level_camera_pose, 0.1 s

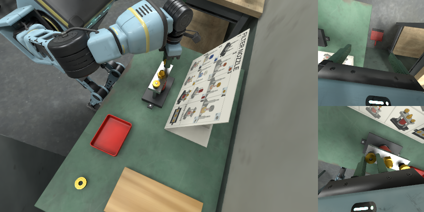R 85 510 451, -1 100 0, 21 0 -98, 29. L 144 453 742, 0 100 0, 43 0 90, 110. Base. Camera 650, 9 90 43, 99 -10 0
R521627363499600500521500402029 L536613436500600500543500590110 B500500500

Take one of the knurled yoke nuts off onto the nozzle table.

R522627363500600501563501423021
